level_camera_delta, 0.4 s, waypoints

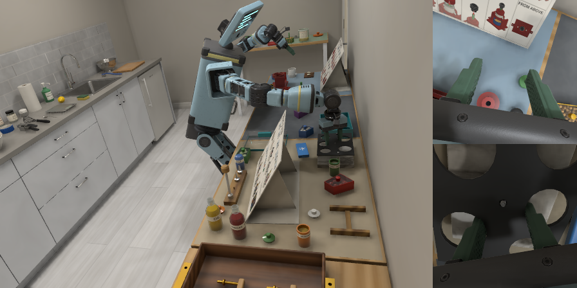R 408 758 1328, 2 100 -1, -99 2 -10, 47. L 427 543 2243, 63 77 -6, -11 1 -99, 56. Base. Camera 1682, -8 45 89, 98 17 0

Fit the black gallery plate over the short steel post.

R500511500500500500486 L500500500500500500500 B500500500
